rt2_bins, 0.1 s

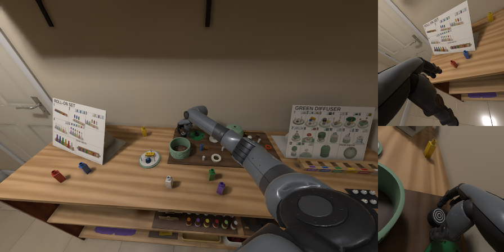R 740 -287 30, -1 0 -100, 87 49 -1, 32, tips 17 13 124, 27 79 125, 6 44 75, -13 40 67. L 427 428 291, -1 1 -100, -100 0 1, 96, tips 17 13 122, 29 -106 123, 6 -107 125, -18 -107 121. Base. Head -25 38. Camera 129 -37 611, 71 -33 -62, -43 -90 0

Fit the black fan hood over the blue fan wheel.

0 128 128 129 128 128 128 171 128 128 128 128 128 128 128 128 128 128 128 128 128 128 128 128 128 128 0 128 128 128 128 128 128 128 128 128 128 128 128 128 128 128 128 128
